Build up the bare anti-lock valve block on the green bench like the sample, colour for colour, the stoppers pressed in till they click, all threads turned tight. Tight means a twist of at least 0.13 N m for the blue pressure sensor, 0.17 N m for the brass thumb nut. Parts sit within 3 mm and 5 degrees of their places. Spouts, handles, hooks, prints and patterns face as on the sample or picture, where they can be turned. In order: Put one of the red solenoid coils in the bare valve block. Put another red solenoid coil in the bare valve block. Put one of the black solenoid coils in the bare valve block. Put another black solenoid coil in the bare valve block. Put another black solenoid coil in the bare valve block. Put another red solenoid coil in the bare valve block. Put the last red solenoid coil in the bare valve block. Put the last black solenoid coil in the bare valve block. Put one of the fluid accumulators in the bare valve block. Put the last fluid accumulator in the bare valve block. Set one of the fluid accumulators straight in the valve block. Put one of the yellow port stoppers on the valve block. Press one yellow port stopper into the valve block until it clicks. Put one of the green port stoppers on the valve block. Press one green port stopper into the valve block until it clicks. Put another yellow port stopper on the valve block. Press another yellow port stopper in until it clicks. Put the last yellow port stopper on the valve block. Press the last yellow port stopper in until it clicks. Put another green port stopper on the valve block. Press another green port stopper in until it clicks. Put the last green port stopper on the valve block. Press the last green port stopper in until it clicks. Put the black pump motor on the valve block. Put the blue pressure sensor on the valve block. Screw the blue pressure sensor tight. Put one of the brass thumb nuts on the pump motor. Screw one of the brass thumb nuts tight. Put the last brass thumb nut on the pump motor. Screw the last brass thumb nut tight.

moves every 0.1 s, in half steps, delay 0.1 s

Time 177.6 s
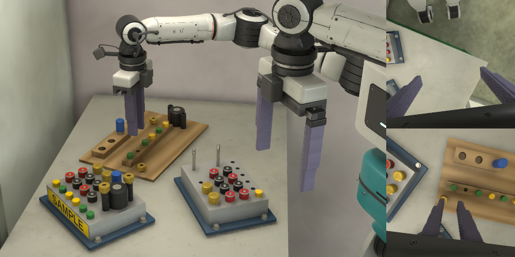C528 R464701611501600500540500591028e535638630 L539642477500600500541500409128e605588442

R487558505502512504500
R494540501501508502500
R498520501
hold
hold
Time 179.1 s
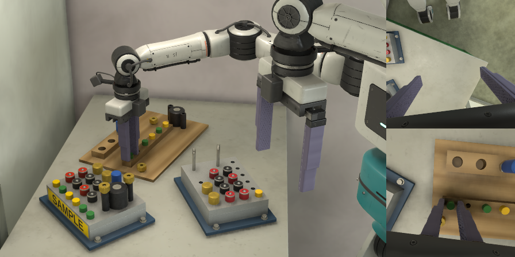C528 R461718612500600500548500588028e534643629 L540642477500600500541500409128e605588442

R500500500501500502480
hold
R500500500500500500500
hold
hold
hold
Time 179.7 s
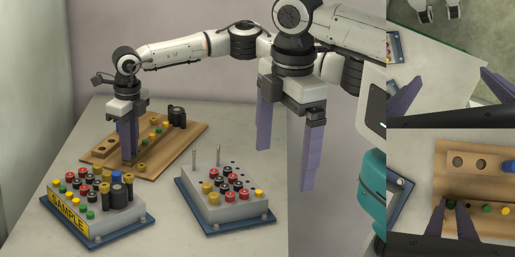C528 R461718612500600500548500588016e534643629 L539642477500600500541500409128e605588442

hold
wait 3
R500484500
R500462500
R504440498e504472503
R511426494
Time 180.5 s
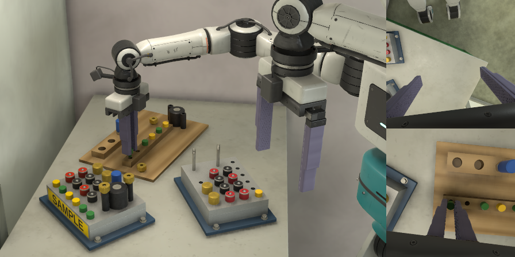C528 R462710612499600500548500588016e535640629 L539642477500600500541500409128e605588442

R526416484
R541414476499502498500
R561428465
R576448455
R584468448499502498500
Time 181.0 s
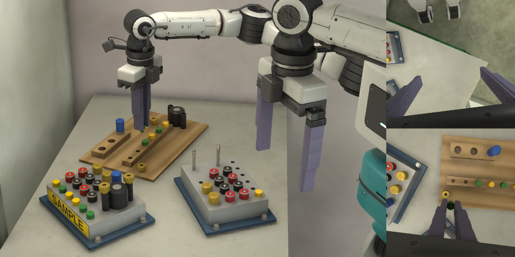C528 R475690604499600500549500587016e542634637 L540642477500600500541500409128e605588442

R589484446
R592496444
R594502443
R592502444499502498500
R592500444
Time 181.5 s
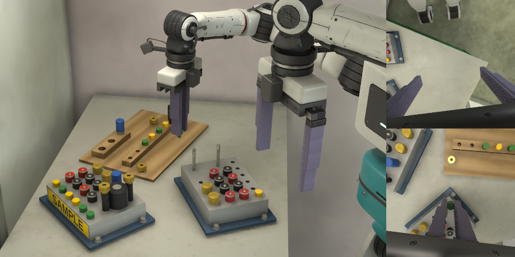C528 R499688589498600501550500586016e549637644 L540642477500600500541500409128e605588442

R592500444
R592502444498502496500e503492501
R594508443
R591514442
R589528446
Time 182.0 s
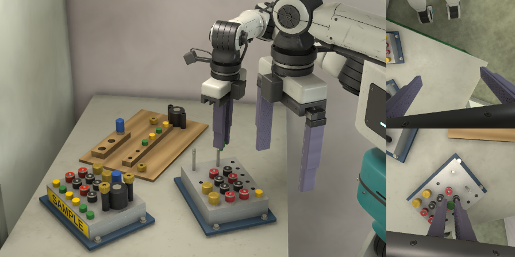C528 R524689574498600500551500586016e549636644 L540642477500600500541500409128e605588441

R580542450499502498500
R562556462
R539562475
R518554488
R506540494499500498500
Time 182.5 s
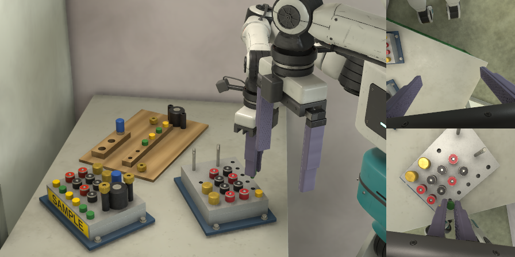C528 R538703566499600500552500585016e545637641 L539642477500600500541500409128e605588441

R504520498
R502506499
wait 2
R498502501
R496504500
R497508499e500494500
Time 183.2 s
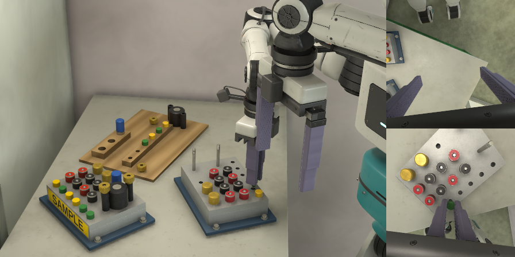C528 R538706566500600500552500585016e545638640 L540642477500600500541500409128e605588441

R500510500
R500508500
R500508500
R500510500
R500510500
